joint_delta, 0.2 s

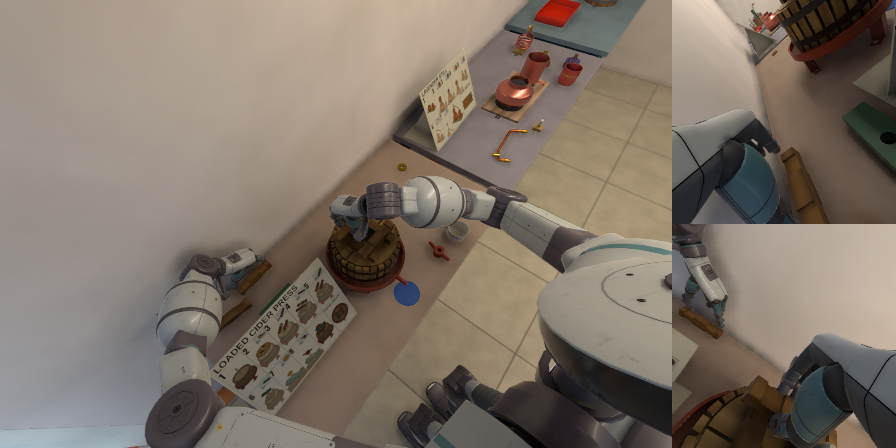R joints 66 31 -49 122 28 -99 47, 650 -54 269, 1 -7 -100, 99 17 0, 24, tips 22 36 153, 29 80 154, 6 80 155. L joints 96 41 -101 61 130 -46 -84, 842 271 71, 13 1 -99, -19 98 -1, 83, tips 21 14 152, 22 -125 154, 9 -54 93. Torso joints 492. Base. Camera 244 264 1104, 44 -30 -85, -64 -77 -6

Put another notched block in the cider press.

R496510496506494505493485t502527491i500482494m500490496 L500500500501500500501487t500488501i500507500m499500500 B500500500
